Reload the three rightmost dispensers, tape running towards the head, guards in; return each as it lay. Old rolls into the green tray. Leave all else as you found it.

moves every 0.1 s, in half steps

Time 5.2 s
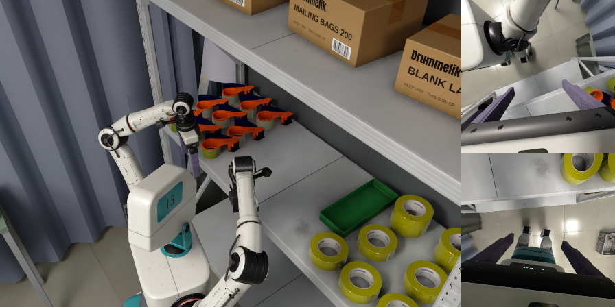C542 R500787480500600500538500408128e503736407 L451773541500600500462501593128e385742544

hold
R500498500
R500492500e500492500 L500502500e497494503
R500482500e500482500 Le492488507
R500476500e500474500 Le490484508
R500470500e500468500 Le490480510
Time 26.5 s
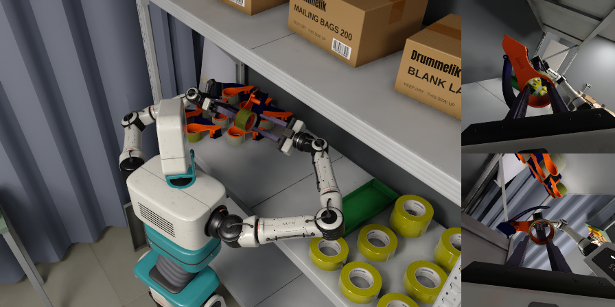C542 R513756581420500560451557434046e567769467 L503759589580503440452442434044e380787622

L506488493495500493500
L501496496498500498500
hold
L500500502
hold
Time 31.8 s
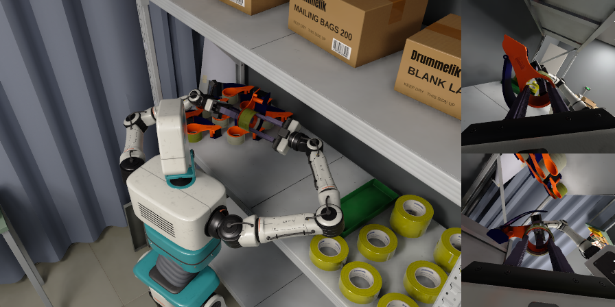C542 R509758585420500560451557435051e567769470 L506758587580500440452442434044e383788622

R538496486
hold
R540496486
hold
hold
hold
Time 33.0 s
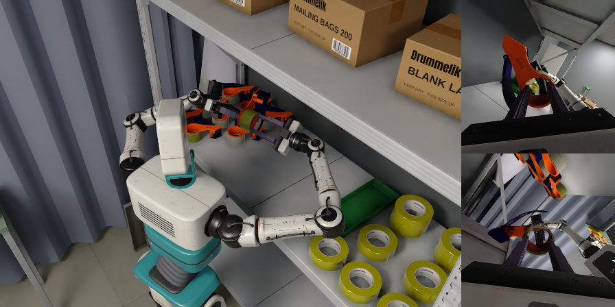C542 R510758584420500560451557435051e567769469 L506758587580500440452442434044e383788622

hold
R540496486
hold
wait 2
R538496486
R540496486
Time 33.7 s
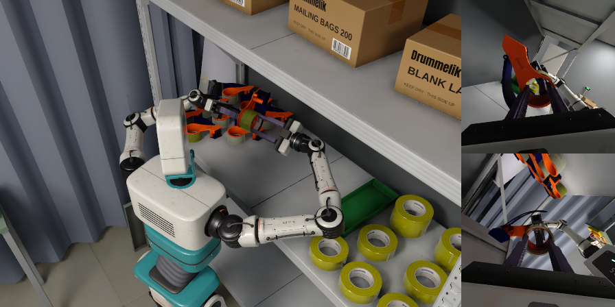C542 R511758584420500560451557435051e567769469 L506758587580500440452442434044e383788622

hold
hold
R538496486
hold
R540496486
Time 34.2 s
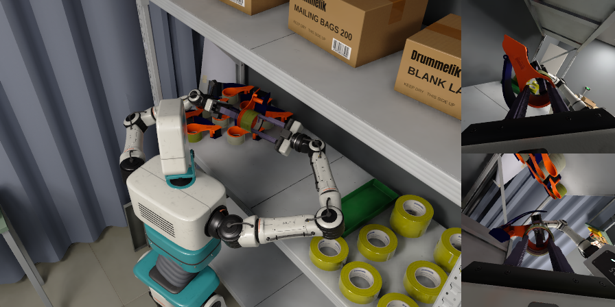C542 R511758583420500560451557435051e567770468 L506758587580500440451442434044e383788622

hold
hold
R538496486
hold
R540496486
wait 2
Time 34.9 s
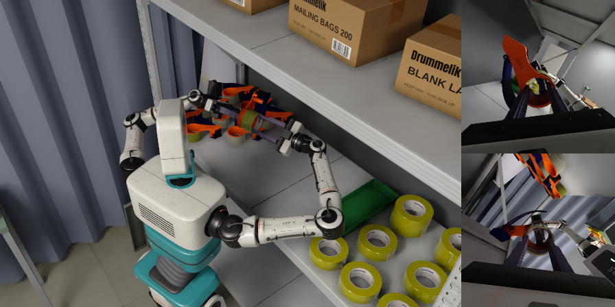C542 R512758583420500560451557435051e567770468 L506758587580500440452442434044e383788622

R538496486
hold
R538496486
hold
R540496486
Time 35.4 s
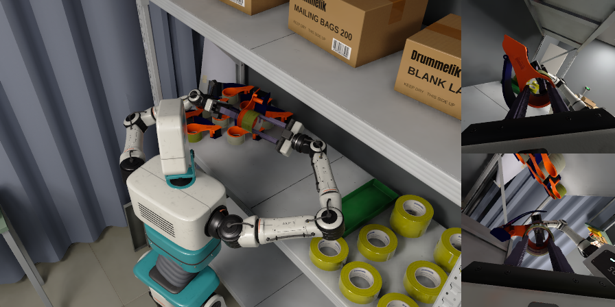C542 R512758582420500560451557435051e567770468 L506758587580500440451442434044e383788622

hold
hold
hold
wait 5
R536496487
hold
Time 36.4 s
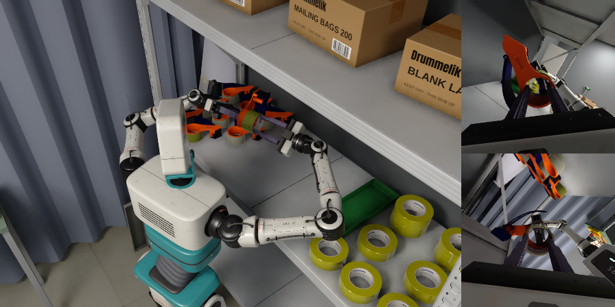C542 R513758582420500560451557435051e567770467 L506758588580500440452442434044e382788622

R536496487
R536496487
R536496487
R536496487
R536496487
R536496487
R536496487
R536496487
R536496487
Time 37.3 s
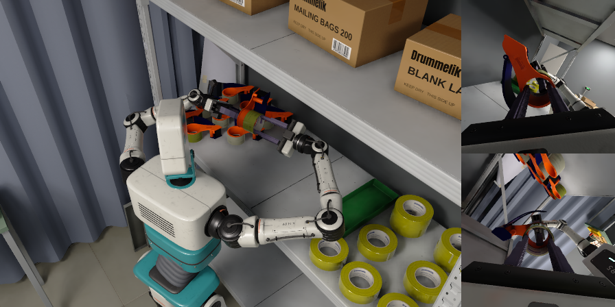C542 R513758582420500560451557435051e567770467 L506758588580500440451442434044e382788622

R536496487
R536496487
hold
R536496487
hold
R536496487
hold
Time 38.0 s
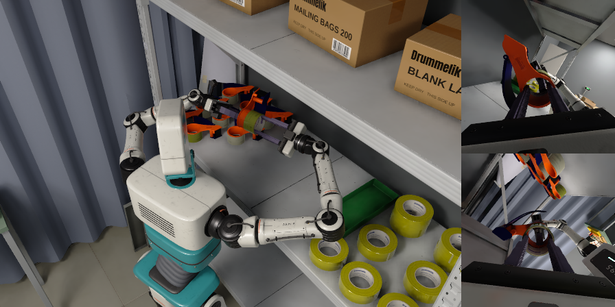C542 R514758581420500560451558435051e567770467 L506758588580500440451442434044e382788622

R536496487
R536496487
R515500489500502500500
hold
hold
R500500500
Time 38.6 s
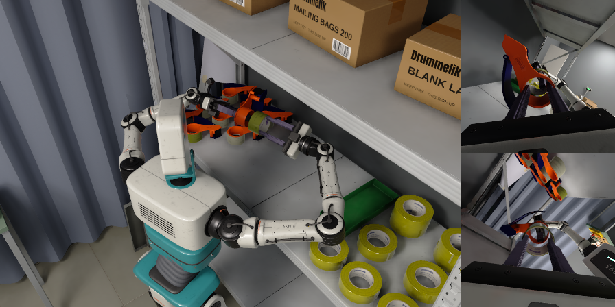C542 R519758579422499562449557436051e567771464 L503758591581500442452442434044e380788621

R500500498 L500500500
hold
hold
R502500500
hold
hold
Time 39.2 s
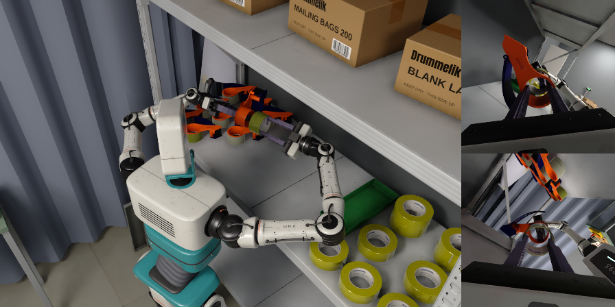C542 R519758579422499562449557436051e567771463 L503758591581500442452442434044e380788621

hold
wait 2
R509502498497498497500 L500500498
R522508494494498490500 L501500494
R541518489492498482500 L502502490500502500500
R559526484487498477500e495476503 L503502488500504500500
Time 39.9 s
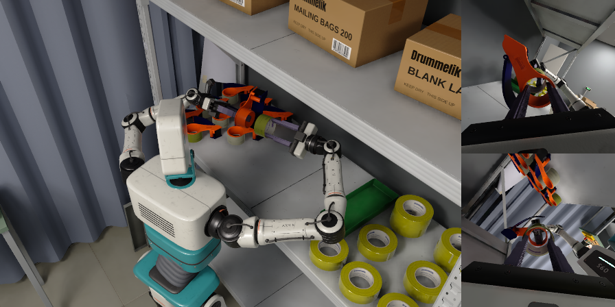C542 R526760577421510561455559432051e566769464 L504758590581500441452442434044e380788622

R570532480484500472500e493472503 L502502490
R574534479483502468500e494474507 L499502494
R575536477483504468500e495478505 L499500496
R575536477482504469500e495476511
R576536478482502469500e494476517
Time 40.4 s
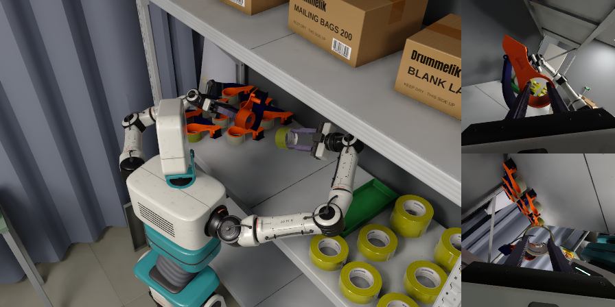C542 R547770572430542558471557423051e565763466 L504758588580500440451442435044e381788622

R578534478483502468500
R576534478483502468500
R576534478483502468500
R578534478483502468500
R579534476484502468500
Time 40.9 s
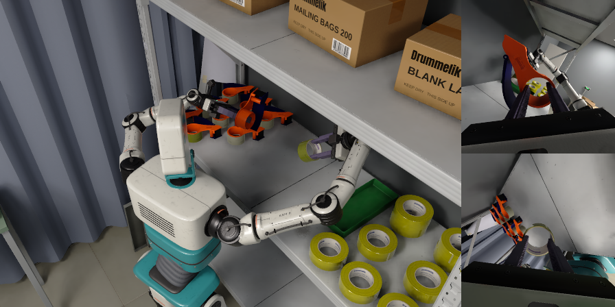C542 R568779565448569550486551415051e563757472 L504758588580500440451442435044e381788622

R579534476484502468500e491478525
R581532477483502468500
R581530477483504468500
R581532477483504468500
R581532475483502468500
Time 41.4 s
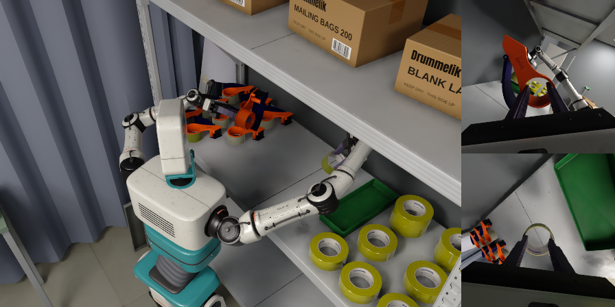C542 R591788558473588538497539408054e561753479 L504758588580500440451442435044e381788622

R581530475483502468500
R581530477483502468500
R581528475483502468500
R583528475483502468500
R583528475484502468500
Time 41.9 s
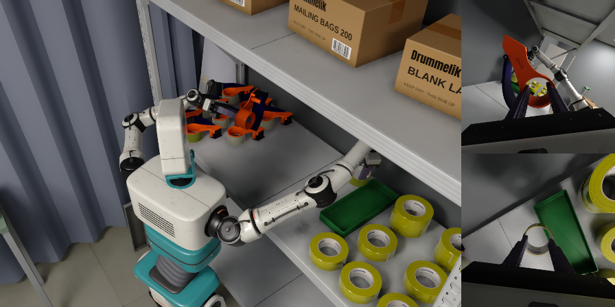C542 R613796551501597523505523403055e560752486 L504758588580500440451442435044e381788622

R581526477484502468500
R577524476484502470500
R559518482487502477500
R539510490491502484500
R520504494
